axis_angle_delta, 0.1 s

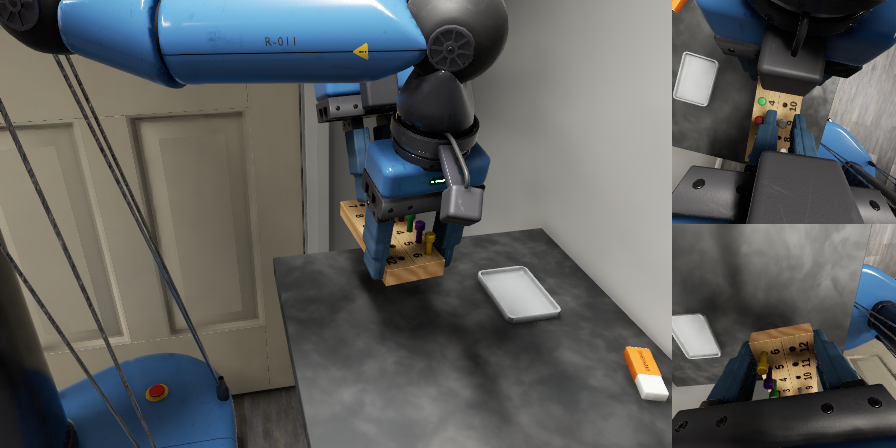R 444 -345 108, -2 17 -98, -99 -11 0, 60. L 429 -282 149, 5 -42 -91, -99 -11 0, 17. Camera 282 -778 418, 18 84 -52, 98 -20 0

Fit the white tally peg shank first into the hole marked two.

right position: 0.0 0.0 0.0; rotation: 0.76 -0.62 -0.19 0.1; gripper: 5.0
left position: 0.0 -0.1 -1.3; rotation: -0.77 -0.64 0.04 0.1
